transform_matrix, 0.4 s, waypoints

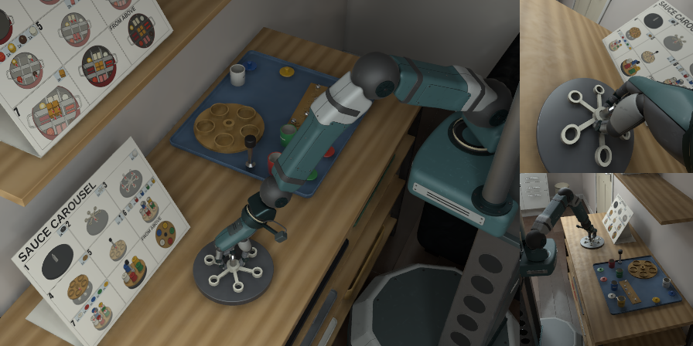R 399 533 35, -6 5 -100, 64 77 0, 15, tips 15 25 124, 15 66 125, 7 45 63. Base. Camera -294 1330 1473, 42 -55 -73, -79 -61 0
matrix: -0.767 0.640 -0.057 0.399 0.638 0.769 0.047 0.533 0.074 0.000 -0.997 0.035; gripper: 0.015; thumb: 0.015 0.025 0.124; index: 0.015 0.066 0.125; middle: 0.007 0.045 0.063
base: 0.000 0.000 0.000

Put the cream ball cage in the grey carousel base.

matrix: -0.773 0.633 -0.047 0.402 0.632 0.774 0.033 0.524 0.057 -0.004 -0.998 0.048; gripper: 0.026; thumb: 0.015 0.018 0.124; index: 0.015 0.074 0.125; middle: 0.007 0.042 0.068
